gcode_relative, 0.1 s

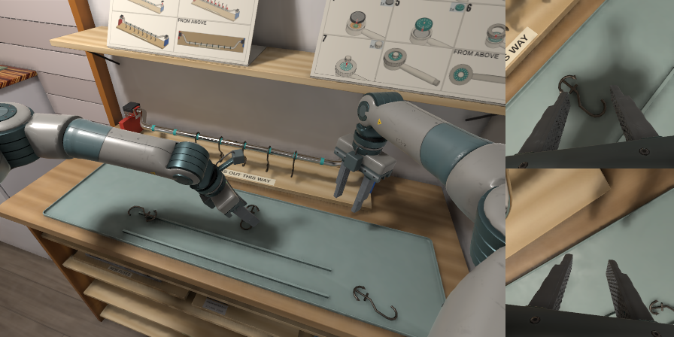R 753 -320 98, 0 0 -100, -65 -76 0, 50. L 671 -71 49, 39 -38 -84, -70 -72 0, 60. Base. Camera 196 -205 599, 75 20 -63, 28 -96 3

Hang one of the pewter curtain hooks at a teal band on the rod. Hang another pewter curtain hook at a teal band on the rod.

G4 P0
